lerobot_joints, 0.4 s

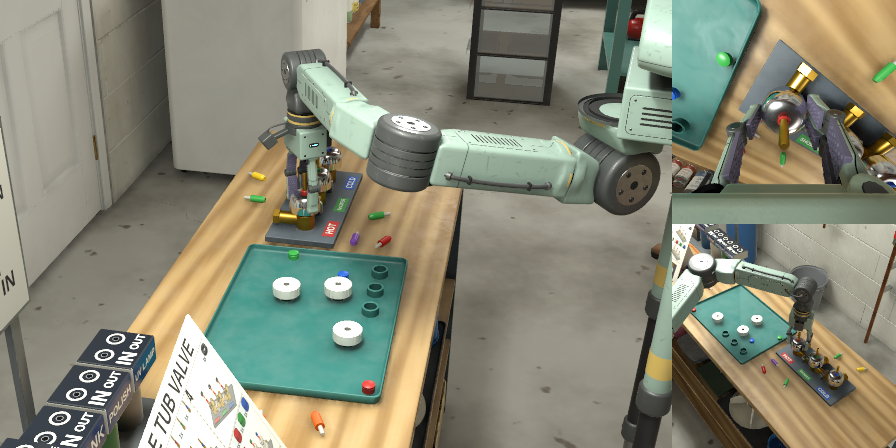R joints -42 102 89 94 -102 -90 86, 761 -53 77, 0 0 -100, 68 -74 0, 56. Torso joints 560. Camera 205 1430 869, 28 -84 -47, -95 -32 1
{"j1.pos": -41.9, "j2.pos": 102.0, "j3.pos": 89.0, "j4.pos": 93.5, "j5.pos": -102.2, "j6.pos": -90.4, "j7.pos": 85.6, "grip.pos": 47, "t1.pos": 559.7}

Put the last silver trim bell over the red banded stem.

{"j1.pos": -41.9, "j2.pos": 101.9, "j3.pos": 89.1, "j4.pos": 93.6, "j5.pos": -102.0, "j6.pos": -90.3, "j7.pos": 85.5, "grip.pos": 57, "t1.pos": 559.7}
